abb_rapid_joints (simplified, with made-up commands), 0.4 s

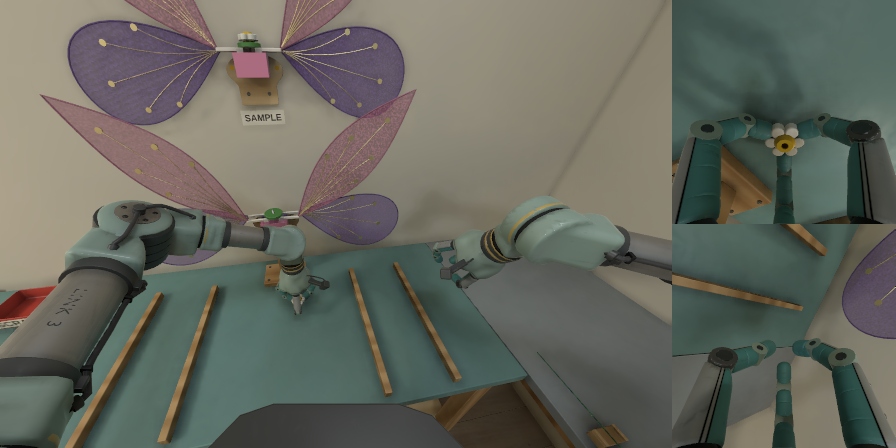R joints 97 64 -89 131 94 -90 98, 496 -266 217, 56 9 -82, 83 -4 56, 23, tips 0 -19 146, 17 10 146, -16 9 146. L joints 94 20 -120 86 117 -73 93, 538 112 14, 1 0 -100, -99 -17 -1, 27, tips 0 22 131, 19 -10 131, -18 -10 131. Torso joints 324. Base. Head 0 34. Camera 115 -1 596, 82 0 -57, 0 -100 0
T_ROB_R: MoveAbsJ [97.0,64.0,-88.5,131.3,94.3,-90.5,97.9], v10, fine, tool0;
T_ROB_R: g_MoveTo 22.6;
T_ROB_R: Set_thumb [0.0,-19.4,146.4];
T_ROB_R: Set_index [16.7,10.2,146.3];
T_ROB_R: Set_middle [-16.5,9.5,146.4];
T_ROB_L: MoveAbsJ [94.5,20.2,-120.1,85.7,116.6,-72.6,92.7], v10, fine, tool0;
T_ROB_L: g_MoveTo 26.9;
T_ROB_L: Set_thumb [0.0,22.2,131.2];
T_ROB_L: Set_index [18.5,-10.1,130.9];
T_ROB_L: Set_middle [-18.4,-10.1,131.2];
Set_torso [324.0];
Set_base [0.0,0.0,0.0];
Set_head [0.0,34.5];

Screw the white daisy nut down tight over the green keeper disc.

T_ROB_R: MoveAbsJ [97.2,64.0,-88.5,131.4,94.5,-90.6,97.9], v10, fine, tool0;
T_ROB_R: g_MoveTo 23.2;
T_ROB_R: Set_thumb [0.0,-19.9,146.4];
T_ROB_R: Set_index [17.5,10.7,146.4];
T_ROB_R: Set_middle [-16.7,9.9,146.3];
T_ROB_L: MoveAbsJ [107.0,24.9,-121.9,98.2,116.7,-71.7,105.2], v200, fine, tool0;
T_ROB_L: g_MoveTo 12.0;
T_ROB_L: Set_thumb [0.0,9.5,123.6];
T_ROB_L: Set_index [0.9,-0.3,119.2];
T_ROB_L: Set_middle [-0.6,-0.3,118.7];
Set_torso [323.1];
